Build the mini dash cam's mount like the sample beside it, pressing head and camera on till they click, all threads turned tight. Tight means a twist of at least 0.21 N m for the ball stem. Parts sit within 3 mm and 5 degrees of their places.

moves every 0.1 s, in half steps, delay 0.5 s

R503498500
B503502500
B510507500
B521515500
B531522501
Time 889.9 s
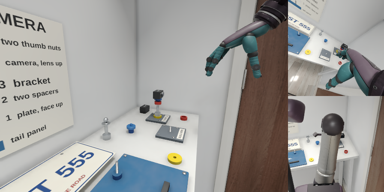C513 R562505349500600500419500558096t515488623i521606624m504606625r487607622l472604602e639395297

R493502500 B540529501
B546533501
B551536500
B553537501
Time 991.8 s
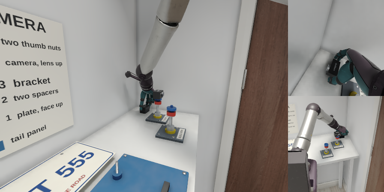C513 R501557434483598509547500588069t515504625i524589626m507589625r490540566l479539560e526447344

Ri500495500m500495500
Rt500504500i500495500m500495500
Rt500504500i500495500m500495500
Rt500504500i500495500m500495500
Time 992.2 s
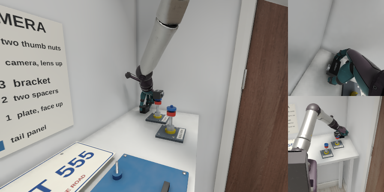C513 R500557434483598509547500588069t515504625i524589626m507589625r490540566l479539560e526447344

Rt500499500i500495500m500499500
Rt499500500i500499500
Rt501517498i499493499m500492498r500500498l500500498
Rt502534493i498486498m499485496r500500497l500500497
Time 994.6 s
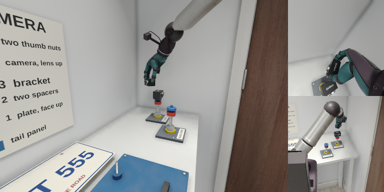C513 R507515417484598491452501588049t515514624i523578625m507578625r490542556l478541551e586422344

R528502419498402503500e549602529
R526508417498402503500e529592529
R526514417499402502500e507580530
R525520419497400500500
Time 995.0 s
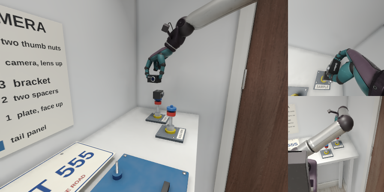C513 R512511405491598484415501553049t515514624i523578625m507578625r490542556l478541551e608437348

R525526419497400500500
R523530422497402500500
R523534425498402499500
R521540428498404499500e457540531
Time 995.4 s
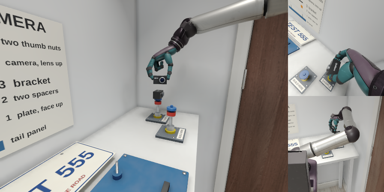C513 R517512392500598482400500499049t515514624i523578625m507578625r490542556l478541551e615452352

R518542439498410499500e453538530
R514544451497420498500e455538527
R509538467498438499500
R506530479498456499500
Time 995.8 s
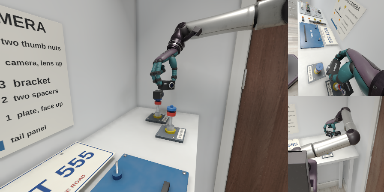C513 R521517380510598485416500446049t515514624i523578625m507578625r490542556l478541551e611459357

R504518488498474499500
hold
hold
hold
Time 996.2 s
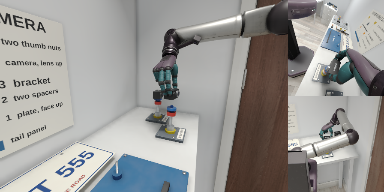C513 R524524372516598491451500413049t515514624i523578625m507578625r490542556l478541551e604465361

hold
R500500497
R497504498500498500500
R497508498
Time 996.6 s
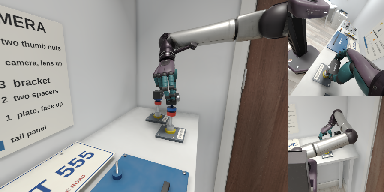C513 R525526370518598492461500408049t515514624i523578625m507578625r490542556l478541551e601466362

R498510496
R500512497
R500512497
R500512497
R500510497
R501508496
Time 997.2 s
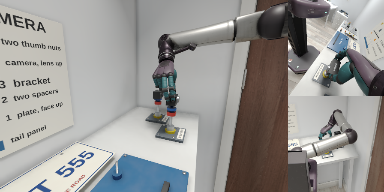C513 R524528370518598492462500408049t515514624i523578625m507578625r490542556l478541551e600467363

R501506496502500501500
hold
R501498498500500500500
hold
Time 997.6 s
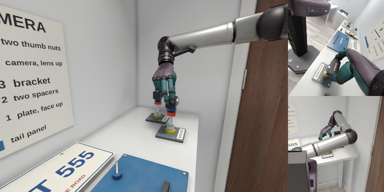C513 R524530370518598492462500408049t516513624i523578625m507578625r490542556l478541551e600468363

hold
hold
hold
hold
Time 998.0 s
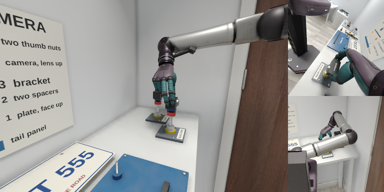C513 R524530370517598493462500408049t516513624i523578625m507578625r490542556l478541551e600468363

R502504497
R502512497502502501500
R502518497
R502522497
R502528497
R502532497
R502532497
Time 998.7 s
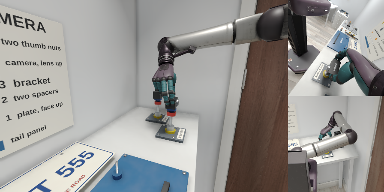C513 R524530370518598492462500408049t516513624i523578625m507578625r490542556l478541551e600468363

hold
hold
hold
R503518500498500499500
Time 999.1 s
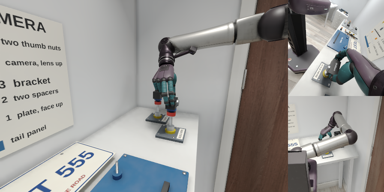C513 R524531370517598493461500408049t516513624i524577625m507577625r490542556l478541551e601468363

R503508500
R503500500
R503494500
R501494498
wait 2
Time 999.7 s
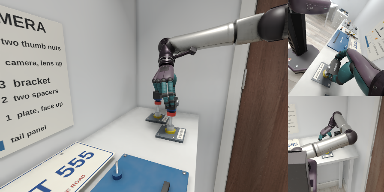C513 R524531370517598493461500408049t516512624i524577625m507577624r490542556l478541551e600468363

R501498498t502534492i499483497m499484496
Rt500512499i500494499m500494499
R501500498t500499500i500501500m500501500
Rt500497500i500503500m500503500
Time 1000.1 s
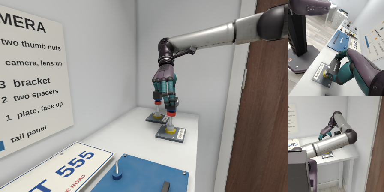C513 R524531370518598492461500408050t516513624i523577625m507577625r490542556l478541551e600468363

Rt500496500i500505500m500505500
Rt500491500i500511500m500511500r500500503l500500503
Rt500494500i500508500m500508500r500499504l500499503
Rt499498500i500503500m499503500r500498507l501498506
R500484497t499502500r500500504l501499503
R500458497r500500503l500500503e502486497
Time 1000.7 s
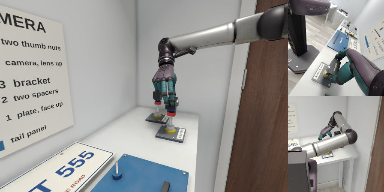C513 R524531370517598492461500408057t516509624i524581625m507581625r490542556l478541551e600468363

R503430492r500500502l500500502
R509412484r500500502
R517408470r500500502
R523412455l501500501
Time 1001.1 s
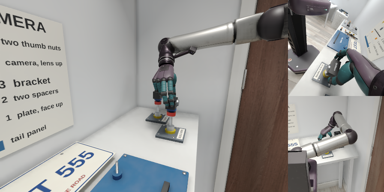C513 R524531370517598492461500408069t515504624i524588625m506588625r490541562l478540556e600468363

R529426447r500499501e539462474
R528440446
R524460458
R514478475l500499500
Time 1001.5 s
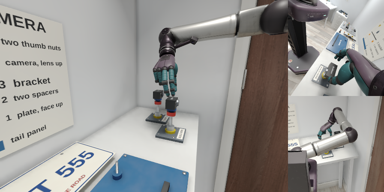C513 R525520369517598492461500408067t515505624i524588625m506588625r490541564l478540558e601463362

hold
hold
hold
hold
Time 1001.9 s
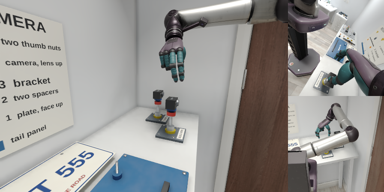C513 R529507361517598493461500408067t515505624i524588625m506588625r490540566l479540559e607456358

hold
hold
hold
hold
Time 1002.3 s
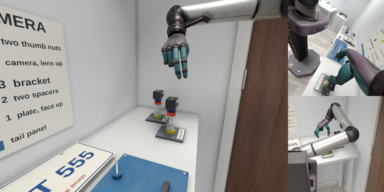C513 R530506359517598492461500408067t515505624i524588625m506588625r490540566l478539559e609454356

hold
hold
hold
hold
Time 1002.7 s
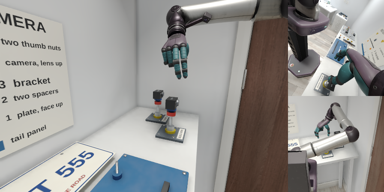C513 R530506359517598492461500408067t515505624i524588625m506588625r490540566l478539559e609454356

hold
hold
hold
hold
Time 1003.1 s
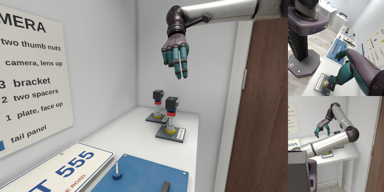C513 R530506360517598492461500408067t515505624i524588625m506588625r490540566l478539559e609454356

done
